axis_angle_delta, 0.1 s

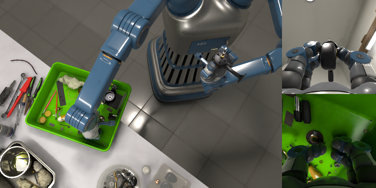R 512 -563 22, -5 1 -100, 98 -20 -5, 8, tips 0 -16 108, 15 15 109, -15 14 109. L 429 -135 312, 5 -20 98, 49 -85 -20, 22, tips 0 23 115, 15 -22 117, -15 -22 117. Camera 687 -402 901, -31 4 -95, 14 99 0

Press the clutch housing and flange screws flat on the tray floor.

right position: -0.1 0.0 0.5; gripper: 0.8; thumb: 0.0 0.0 0.0; index: 0.0 0.0 0.0; middle: 0.0 0.0 0.1
left position: 0.0 0.0 0.1; gripper: 0.7; thumb: 0.0 -1.5 -0.8; index: -0.7 1.4 -0.8; middle: 0.8 1.3 -0.7
